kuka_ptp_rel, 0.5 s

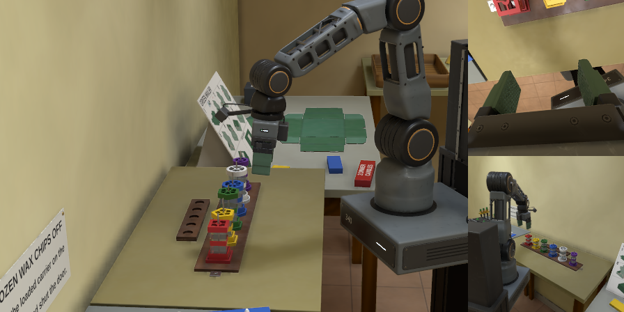R joints -8 1 116 -4 58 34, 433 44 213, 10 -4 -99, -40 -92 0, 80. Torso joints 496. Base. Camera 955 1569 758, -27 -91 -31, -95 30 -3

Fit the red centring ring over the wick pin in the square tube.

END
